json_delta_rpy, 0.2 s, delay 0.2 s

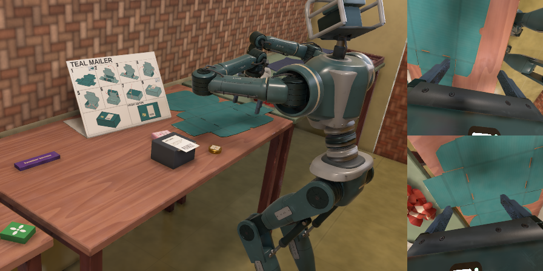R 479 -94 157, 10 2 -99, 0 100 2, 110. L 338 81 127, 8 1 -100, -100 1 -8, 110. Base. Camera -649 1455 723, 60 -69 -41, -72 -69 10

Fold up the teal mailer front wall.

{"right": {"position": {"x": 26.4, "y": 23.7, "z": -25.9}, "rotation": {"roll": 0.1, "pitch": 1.9, "yaw": 0.0}, "grip": 0.89}, "left": {"position": {"x": -5.6, "y": -8.1, "z": -12.7}, "rotation": {"roll": -0.1, "pitch": 1.1, "yaw": 0.0}, "grip": 0.59}}
